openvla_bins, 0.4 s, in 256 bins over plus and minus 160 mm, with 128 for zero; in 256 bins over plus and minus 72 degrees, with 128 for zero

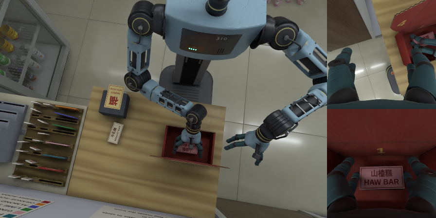R 110 192 1007, -10 77 63, -99 -15 3, 105, tips 19 -61 131, 19 60 131, -19 56 132, -19 -56 133. L 322 173 880, -23 57 79, -89 -45 7, 112, tips 19 66 131, 19 -66 131, -19 -66 131, -19 66 132. Base. Camera 1919, 0 -22 -98

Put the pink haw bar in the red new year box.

126 122 108 128 128 128 241 128 128 128 128 128 128 128 133 126 128 125 127 128 128 128 128 128 128 254 128 128 128 128 128 128 128 128 128 128 128 128 128 128 128
